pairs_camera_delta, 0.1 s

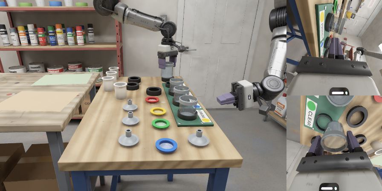R 123 -155 965, 1 93 38, -76 25 -60, 66. L 290 17 697, -97 25 7, -26 -89 -37, 0. Base. Camera 1210, 0 -93 -37

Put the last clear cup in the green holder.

R: position x=+27 y=+3 z=+24 rotation rx=+0.1 ry=+0.0 rz=-0.1 grip=-5 | L: position x=+0 y=+0 z=+0 grip=+1 | base forward=+0 left=+0 turn_left=+0.0
